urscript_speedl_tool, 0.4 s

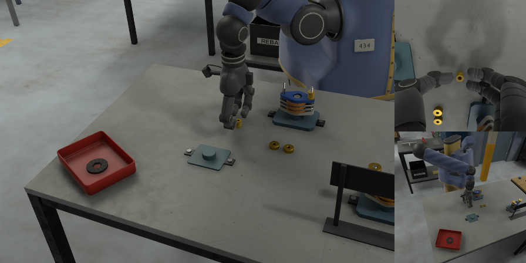R 46 752 1057, 1 100 0, 42 -1 91, 25, tips 0 -25 159, 15 23 160, -15 23 160. Base. Camera 773, -5 59 80, 100 8 0

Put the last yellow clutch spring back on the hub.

speedl(in_tool([0.000, -0.001, 0.041, 0.00, 0.00, 0.00]), a=5)
rq_move(213)
set_thumb([0.000, 0.000, 0.000])
set_index([0.000, 0.000, 0.000])
set_middle([0.000, 0.000, 0.000])
set_base([0.000, 0.000, 0.000])
